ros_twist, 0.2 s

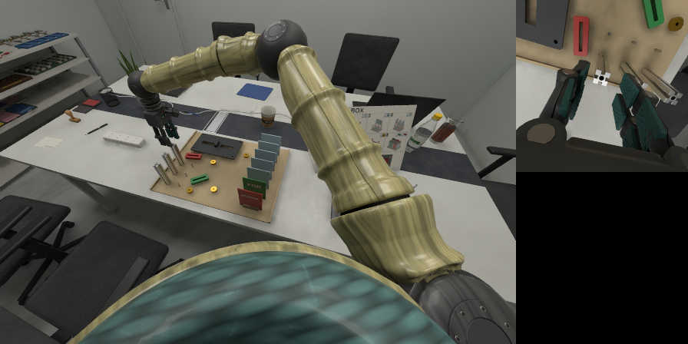R 816 192 179, -1 -1 -100, -85 52 0, 42. Base. Head -15 51. Camera 124 -20 709, 61 -16 -78, -26 -97 0

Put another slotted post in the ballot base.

twist: {linear: {x: 0.003, y: -0.003, z: -0.036}, angular: {x: 0.00, y: 0.00, z: 0.00}}
gripper: {position: 0.042}
cmd_vel: {linear: {x: 0.000, y: 0.000}, angular: {z: 0.00}}
head: {pan: 0.00, tilt: 0.00}
